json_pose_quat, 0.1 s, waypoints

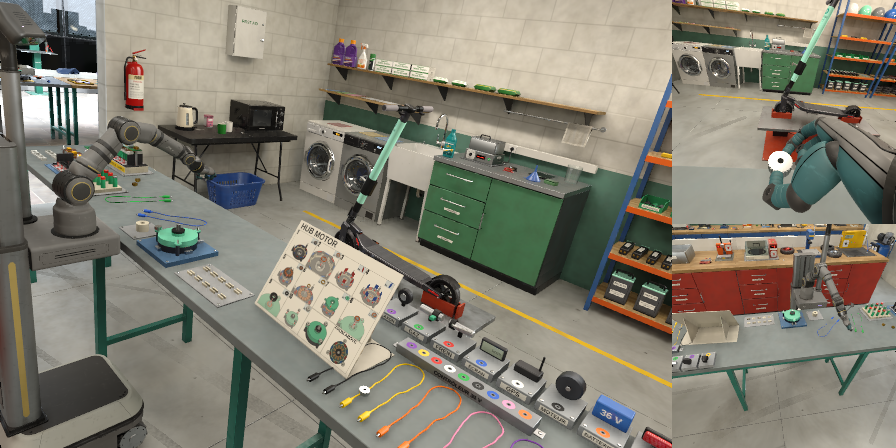R 669 165 140, 22 58 -79, 93 -37 0, 12, tips 14 22 91, 15 55 92, 6 37 53. Base. Camera -474 -1664 773, 71 62 -34, 69 -71 15
{"arm": {"position": [0.669, 0.165, 0.140], "rotation": [0.186, -0.781, -0.531, -0.270], "gripper": 0.012, "thumb": [0.014, 0.022, 0.091], "index": [0.015, 0.055, 0.092], "middle": [0.006, 0.037, 0.053]}, "base": [0.000, 0.000, 0.000]}

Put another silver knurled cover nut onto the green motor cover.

{"arm": {"position": [0.610, 0.076, 0.141], "rotation": [0.198, -0.754, -0.569, -0.260], "gripper": 0.000, "thumb": [0.015, 0.028, 0.088], "index": [0.016, 0.046, 0.088]}}
